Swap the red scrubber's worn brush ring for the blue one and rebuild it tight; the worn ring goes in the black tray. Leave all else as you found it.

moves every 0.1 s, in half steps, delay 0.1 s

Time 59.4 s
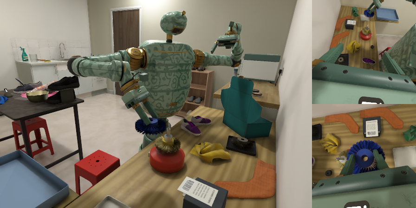C519 R499570402559576473459500409051e410530461 L594511513451560437425508566110e649528592

R524498531
R541498551
R552498565
R559498574e515504485
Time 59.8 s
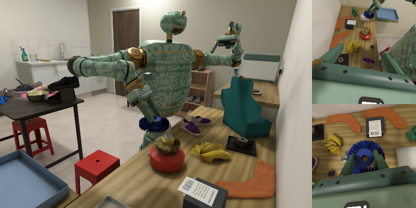C519 R504570408559576473459500409051e410530461 L594511513451560437425508566110e649528592

R560498575
R555500567
R544506555
R526518532
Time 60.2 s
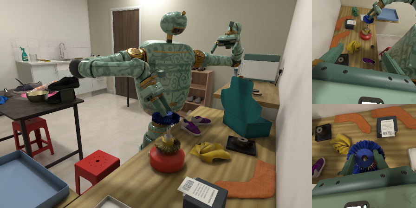C519 R517570424559576473459500409051e415533456 L594511513451560437425508566110e649528591

R510532515
R502534505
R499528502
R500526500
